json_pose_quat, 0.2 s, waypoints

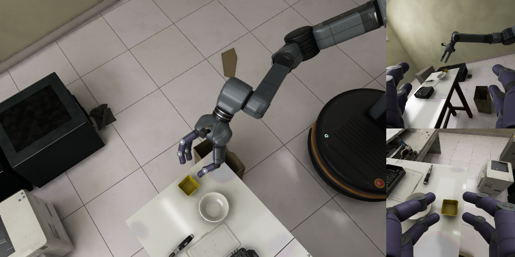R 913 -315 146, 73 15 -67, 21 -98 1, 49, tips 22 -37 175, 22 32 174, -22 32 174, -22 -32 174. L 574 248 285, 36 -93 -7, -86 -31 -40, 151, tips 22 88 176, 22 -88 176, -22 -88 176, -22 88 176. Camera 1096 -24 1164, -23 -35 -91, -77 64 -5
{"right": {"position": [0.913, -0.315, 0.146], "rotation": [0.038, -0.908, -0.097, -0.405], "gripper": 0.049, "thumb": [0.022, -0.037, 0.175], "index": [0.022, 0.032, 0.174], "middle": [-0.022, 0.032, 0.174], "ring": [-0.022, -0.032, 0.174]}, "left": {"position": [0.574, 0.248, 0.285], "rotation": [0.260, 0.506, -0.528, 0.630], "gripper": 0.151, "thumb": [0.022, 0.088, 0.176], "index": [0.022, -0.088, 0.176], "middle": [-0.022, -0.088, 0.176], "ring": [-0.022, 0.088, 0.176]}}

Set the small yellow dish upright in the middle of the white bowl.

{"right": {"position": [0.943, -0.305, 0.113], "rotation": [0.024, -0.925, -0.065, -0.374], "gripper": 0.062, "thumb": [0.022, -0.041, 0.176], "index": [0.022, 0.040, 0.175], "middle": [-0.022, 0.040, 0.175], "ring": [-0.022, -0.040, 0.175]}, "left": {"rotation": [0.261, 0.506, -0.528, 0.630]}}
